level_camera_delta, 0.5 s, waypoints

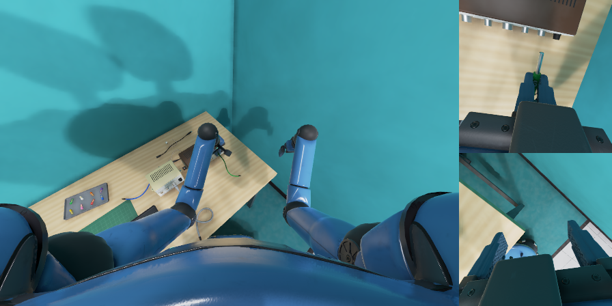R 329 691 464, 5 97 22, 100 -6 2, 94. L -65 660 450, 8 97 25, 74 -22 63, 10. Base. Camera 852, 0 83 56, 100 0 0

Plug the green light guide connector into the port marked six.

R500500500 L497613497472501509491 B500500500
